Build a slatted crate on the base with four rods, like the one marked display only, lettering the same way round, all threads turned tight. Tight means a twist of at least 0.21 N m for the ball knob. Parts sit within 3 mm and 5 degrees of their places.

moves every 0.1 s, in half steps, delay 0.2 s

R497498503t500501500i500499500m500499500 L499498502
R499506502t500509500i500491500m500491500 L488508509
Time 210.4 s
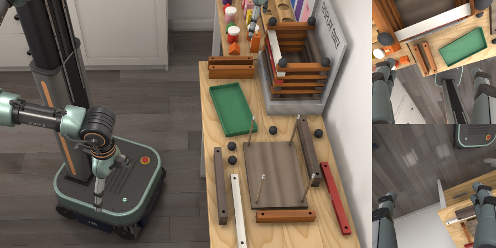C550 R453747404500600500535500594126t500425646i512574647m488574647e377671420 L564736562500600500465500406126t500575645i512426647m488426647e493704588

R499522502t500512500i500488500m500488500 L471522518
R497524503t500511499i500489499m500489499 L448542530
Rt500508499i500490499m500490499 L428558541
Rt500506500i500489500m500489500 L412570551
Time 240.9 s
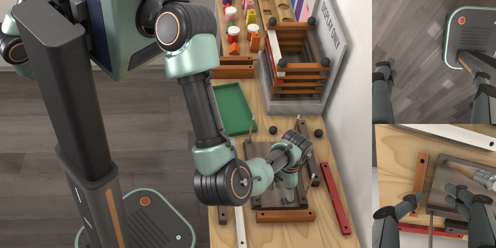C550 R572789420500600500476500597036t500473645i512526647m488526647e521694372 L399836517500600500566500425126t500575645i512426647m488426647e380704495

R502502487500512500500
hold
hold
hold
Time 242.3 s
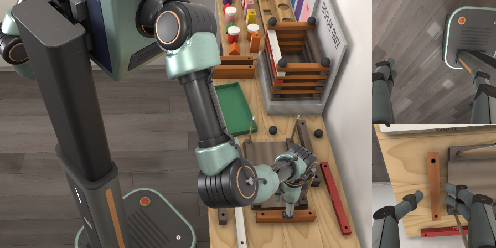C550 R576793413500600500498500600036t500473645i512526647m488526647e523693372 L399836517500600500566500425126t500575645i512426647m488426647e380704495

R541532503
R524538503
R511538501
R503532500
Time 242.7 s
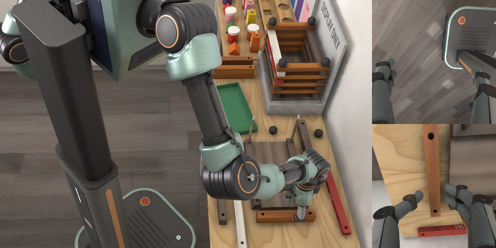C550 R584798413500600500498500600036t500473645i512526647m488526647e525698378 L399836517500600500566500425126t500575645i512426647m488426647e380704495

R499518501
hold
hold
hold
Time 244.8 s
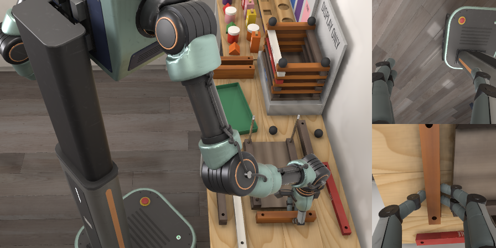C550 R585804413500600500498500600020t500480645i512517647m488517646e525702384 L399836517500600500566500425126t500575645i512426647m488426647e380704495

R494468500500504500500
R483452496500514500500t500529485i500475489
R466446490500528500500
R447444486500544500500
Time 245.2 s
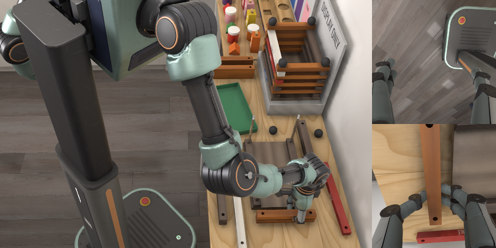C550 R585801413500600500499500600018t500482645i512517646m488517646e525701382 L399836517500600500566500425126t500575645i512426647m488426647e380704495

R434442487500558500500
R430442491500568500500
R432446494500572500500
R438454500501570501500
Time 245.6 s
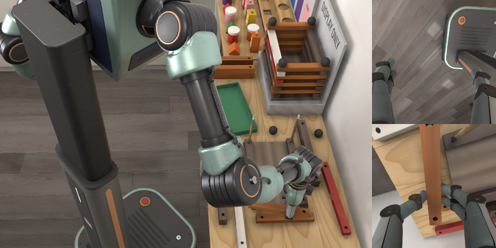C550 R576790410501600500527500596018t500482645i512517646m488517646e524688368 L399836517500600500566500425126t500575645i512426647m488426647e380704495

R439458504500572503500
R441464510500578503500
R444470516500580500500
R444470521500586500500
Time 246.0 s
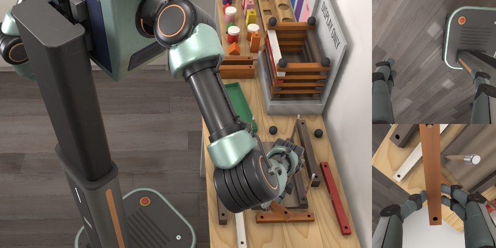C550 R562780410500600500570500571018t500482645i512517646m488517646e529670359 L399836517500600500566500425126t500575645i512426647m488426647e380704495

R442472526500588500500
R443472533500592500500
R449474542500594500500
R472466555500590500500
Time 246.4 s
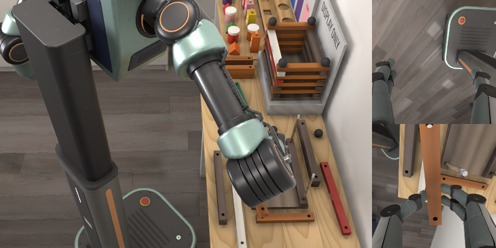C550 R551774414500600500598500520018t500482645i512517646m488517646e533663358 L399836517500600500566500425126t500575645i512426647m488426647e380704495

R500460565500586500500
R528462575500576500500
R545474576499562501500
R557484583500556500500
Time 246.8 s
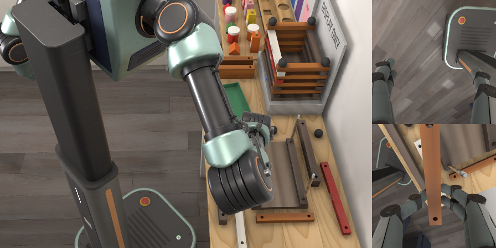C550 R544768424500600500591500458018t500482645i512517646m488517646e525671358 L399836517500600500566500425126t500575645i512426647m488426647e380704495

R561490588500552500500
R564490591500550500500
R565488592499550499500
R567490591499552499500
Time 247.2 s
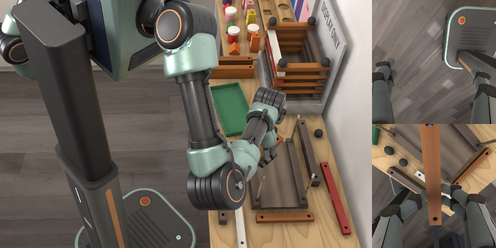C550 R555764440500600500565500424018t500482645i512517646m488517646e516696372 L399836517500600500566500425126t500575645i512426647m488426647e380704495

R567490591499552499500
R565490587500550500500
R561488582500546500500
R549490566500538497500
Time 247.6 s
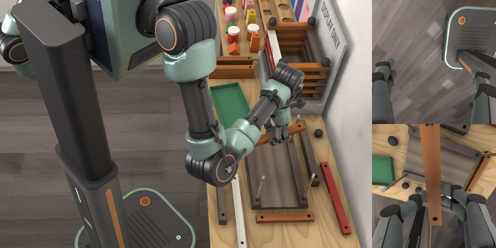C550 R569762459499600499533500406018t500482645i512517646m488517646e517713401 L399836517500600500566500425126t500575645i512426647m488426647e380704495

R533494545500526497500
R517496525500516497500
R509496513501508499500
hold
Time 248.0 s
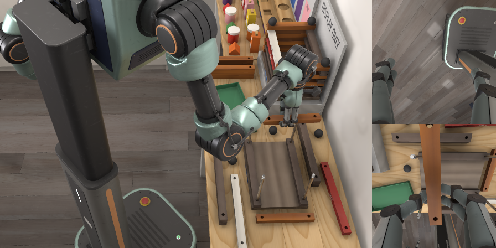C550 R579760473499600499506500400018t500482645i512517646m488517646e523716420 L399836517500600500566500425126t500575645i512426647m488426647e380704495

hold
hold
hold
R483500511499500499500
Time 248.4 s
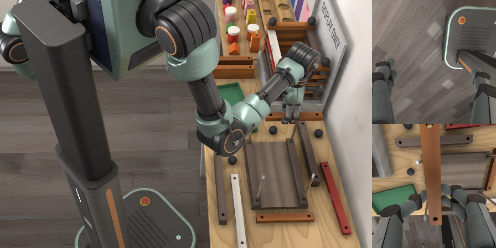C550 R581760475500600500502500400018t500482645i512517646m488517646e523716422 L399836517500600500566500425126t500575645i512426647m488426647e380704495

R465504521497502500500
R451506529497502500500
R449506530496500498500
R459510524
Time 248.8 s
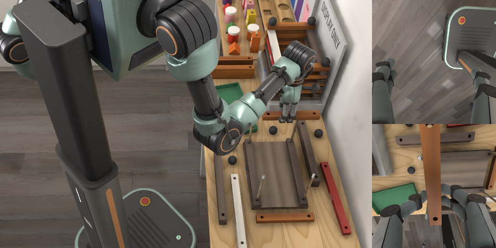C550 R578761477500600499502499400018t500482645i512517646m488517646e520717425 L399836517500600500566500425126t500575645i512426647m488426647e380704495

R477512513m500477489
R493514504
R499516499
R500516497
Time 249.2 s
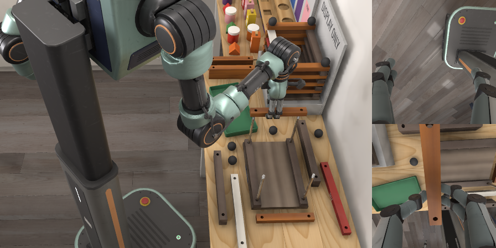C550 R570763482501600497502497400018t500482645i512517646m488517646e511719432 L399836517500600500566500425126t500575645i512426647m488426647e380704495

R499514499
R500512500
R500514500
R500514500
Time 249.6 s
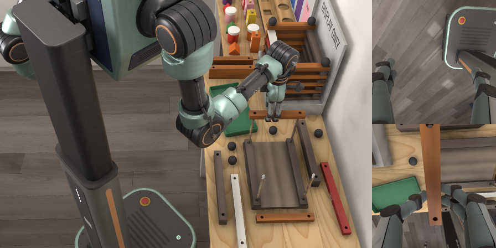C550 R569766482500600497502497400018t500482645i512517646m488517646e510719432 L399836517500600500566500425126t500575645i512426647m488426647e380704495

R499512499
hold
hold
hold
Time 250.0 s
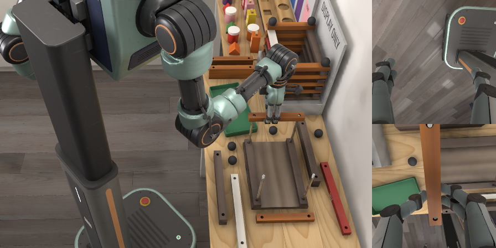C550 R569769482500600497502497400018t500482645i512517646m488517646e510719432 L399836517500600500566500425126t500575645i512426647m488426647e380704495

R500516500
R500534500
R499558499
R499574499
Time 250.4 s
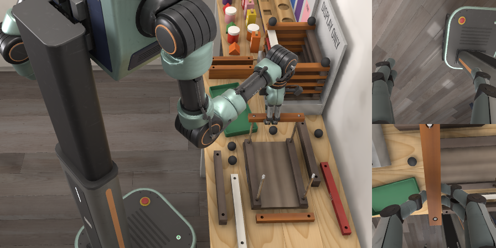C550 R569772482500600497502497400018t500482645i512517646m488517646e510719432 L399836517500600500566500425126t500575645i512426647m488426647e380704495

R500586497
R501588499
R500578500
R500564500
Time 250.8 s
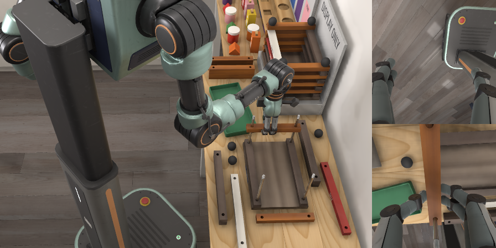C550 R569785482500600497502497400018t500482645i512517646m488517646e510719432 L399836517500600500566500425126t500575645i512426647m488426647e380704495

R499542499
R499526499
R499512499
hold
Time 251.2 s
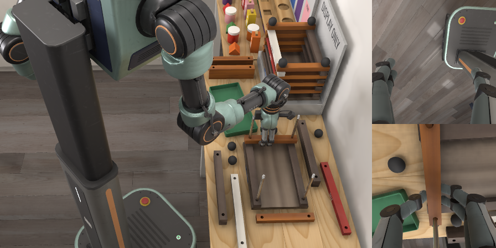C550 R569799482500600497502497400018t500482645i512517646m488517646e511719434 L399836517500600500566500425126t500575645i512426647m488426647e380704495

hold
hold
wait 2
R500502497
hold
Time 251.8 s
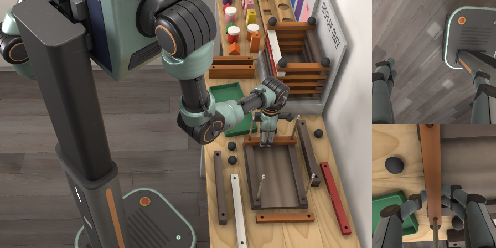C550 R569800482501600497502497400018t500482645i512517646m488517646e511719434 L399836517500600500566500425126t500575645i512426647m488426647e380704495

hold
Rt500522490i500481493m500482493
R499502499501500501500t500508497i500493498m500494498
Rt500499500i500501500m500501500
R499500499499500501500t500498500i500502500m500502500
Rt500497500i500503500m500503500
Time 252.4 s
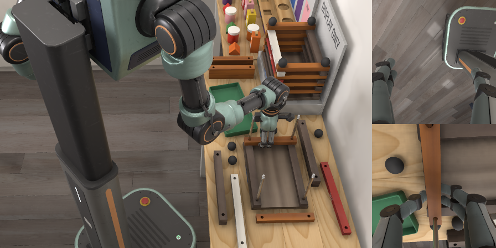C550 R569800482500600498502498400018t500482645i512517647m488517646e511719434 L399836517500600500566500425126t500575645i512426647m488426647e380704495

R500498500t500497500i500504500m500504500
R499480499500502500500t500490500i500510500m500509500
R497458497501504499500t500492500
R492430497501508499500m500506500
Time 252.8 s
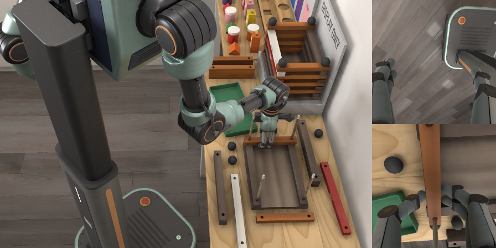C550 R569801482500600497502497400025t500478645i512520647m488520646e512719434 L399836517500600500566500425126t500575645i512426647m488426647e380704495

R486408497500512500500
R483392496501514501500
R482388495501516501500
R483392494501516501500
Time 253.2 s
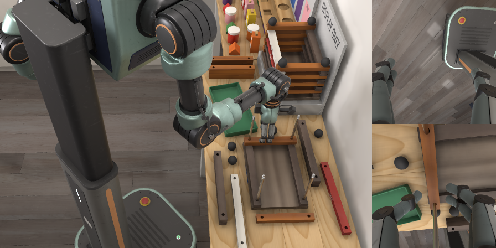C550 R568788482500600498497498400041t500470645i512529647m488528646e508719431 L399836517500600500566500425126t500575645i512426647m488426647e380704495

R485404495501514501500
R489424497500510500500
R492448497500506500500
R496474498500504500500
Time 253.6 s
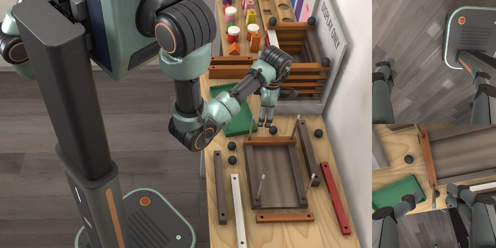C550 R564764480500600500485500401042t500470645i512529647m488529646e506720429 L399836517500600500566500425126t500575645i512426647m488426647e380704495

R499490499
hold
hold
B500501499
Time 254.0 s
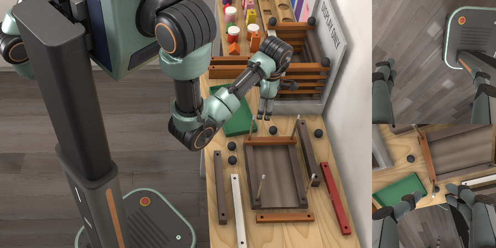C550 R563759480500600500483500402042t500470645i512529647m488529646e506720429 L399836517500600500566500425126t500575645i512426647m488426647e380704495

B503507491
B507519475
B513534457
B518545443
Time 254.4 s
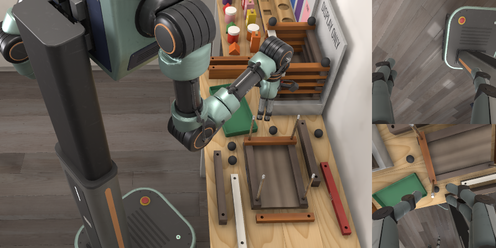C550 R563759479500600500481500402042t500470645i512529647m488529646e505720430 L399836519500600500565500424126t500575645i512426647m488426647e380704496

B522552435
B524555430
B523552433
B520546440
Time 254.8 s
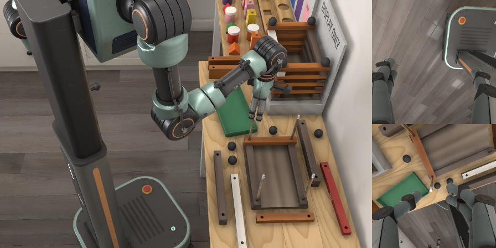C550 R558759480500600500465500406042t500470645i512529647m488529646e494720439 L403836547500600500551500414126t500575645i512426647m488426647e381704523

B514535454
B509523469
hold
hold
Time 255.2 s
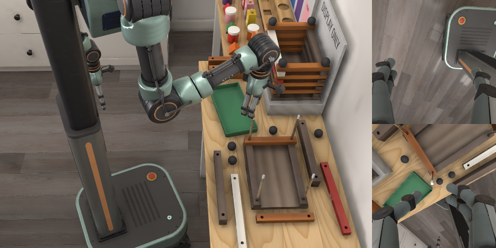C550 R555759482500600499450499413042t500470645i512529647m488529646e483720453 L413837573500600500536500407126t500575645i512426647m488426647e388704557

hold
hold
hold
hold
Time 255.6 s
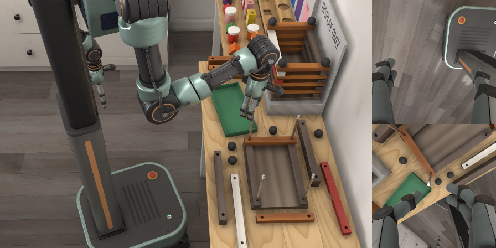C550 R555759480500600500450500414042t500470645i512529647m488529646e483720452 L413836572500600500536500407126t500575645i512426647m488426647e388704557

hold
hold
hold
R497502496
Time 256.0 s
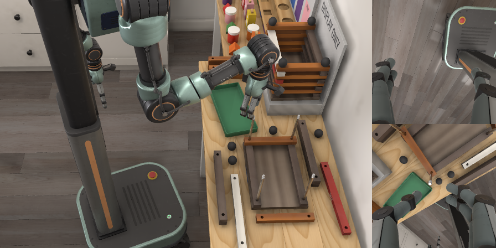C550 R555759481500600499450499414042t500470645i512529647m488529646e483720453 L413836573500600500536500407126t500575645i512426647m488426647e388704557

R485516499
R471536503
R460554504500502500500
R455570504500508500500
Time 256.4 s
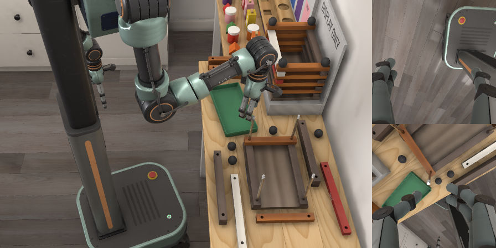C550 R553761481500600499450500414042t500470645i512529647m488529646e481720453 L413836572500600500536500407126t500575645i512426647m488426647e388704557

R466584500500518500500
R478594500500528500500
R487602500500536500500
R491600500501538498500
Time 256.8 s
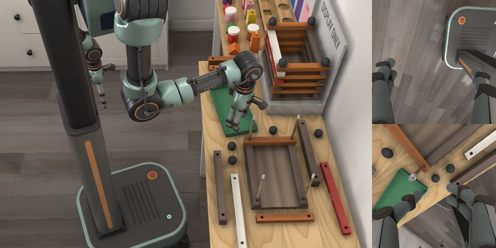C550 R545777482500600499442499418042t500470645i512529647m488529646e472720454 L413836572500600500536500407126t500575645i512426647m488426647e388704557

R493582501501532498500
R494556499501522498500
R496528500500512500500
hold
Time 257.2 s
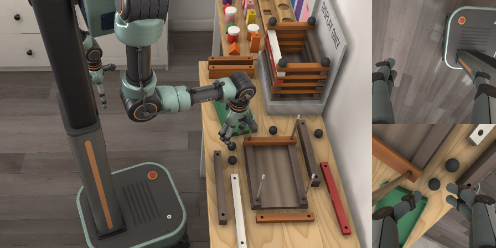C550 R543796482500600500425500434042t500470645i512529647m488529646e471720454 L413836572500600500536500407126t500575645i512426647m488426647e388704557

hold
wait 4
R503498499
hold
hold
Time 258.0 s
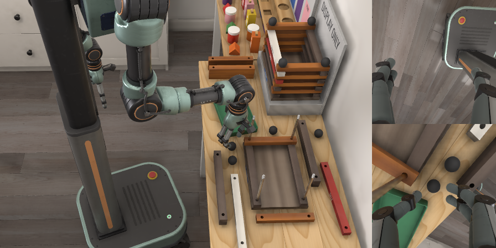C550 R543798482500600500422499437042t500470645i512529647m488529646e471720454 L413836572500600500536500407126t500575645i512426647m488426647e388704557

R498500499
R498504499
R499520502
R501538503501500498500
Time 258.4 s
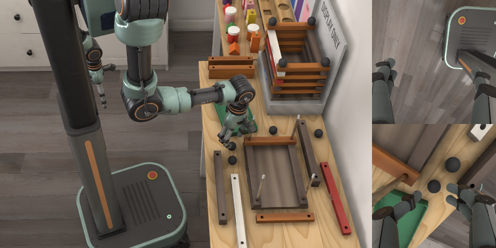C550 R543798482500600499423499437042t500470645i512529647m488529646e472720454 L413836572500600500536500407126t500575645i512426647m488426647e388704557

R500546500
R501542498
R501524498
R500508500
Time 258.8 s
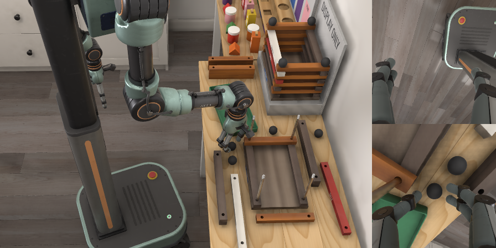C550 R543806482500600500423500437042t500470645i512529647m488529646e473720455 L413836572500600500536500407126t500575645i512426647m488426647e388704557

hold
hold
Rt500504500i500495500m500496500
Rt500512500i500487500m500488500
hold
